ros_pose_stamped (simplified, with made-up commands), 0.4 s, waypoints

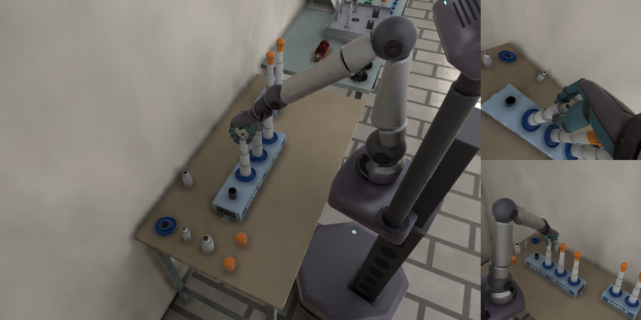R 480 180 1016, 0 1 -100, 94 35 1, 19, tips 15 27 124, 24 61 125, 7 62 125, -10 43 55, -22 42 50. Base. Camera -74 784 1884, 44 -47 -77, -77 -64 -6
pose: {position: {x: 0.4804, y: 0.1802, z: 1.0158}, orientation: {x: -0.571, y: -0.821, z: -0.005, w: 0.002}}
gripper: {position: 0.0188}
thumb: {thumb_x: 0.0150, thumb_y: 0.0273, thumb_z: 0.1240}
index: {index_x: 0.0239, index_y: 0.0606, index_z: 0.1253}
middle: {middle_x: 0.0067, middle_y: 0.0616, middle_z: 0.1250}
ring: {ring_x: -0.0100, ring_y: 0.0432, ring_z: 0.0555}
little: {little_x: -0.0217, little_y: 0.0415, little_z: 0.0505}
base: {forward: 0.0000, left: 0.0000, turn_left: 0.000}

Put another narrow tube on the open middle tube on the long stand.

pose: {position: {x: 0.4805, y: 0.1805, z: 1.0044}, orientation: {x: -0.571, y: -0.821, z: -0.005, w: 0.002}}
gripper: {position: 0.0033}
thumb: {thumb_x: 0.0189, thumb_y: 0.0576, thumb_z: 0.1125}
index: {index_x: 0.0214, index_y: 0.0446, index_z: 0.1191}
middle: {middle_x: 0.0050, middle_y: 0.0477, middle_z: 0.1187}
ring: {ring_x: -0.0101, ring_y: 0.0435, ring_z: 0.0552}
little: {little_x: -0.0210, little_y: 0.0407, little_z: 0.0510}
base: {forward: -0.0001, left: -0.0001, turn_left: 0.000}
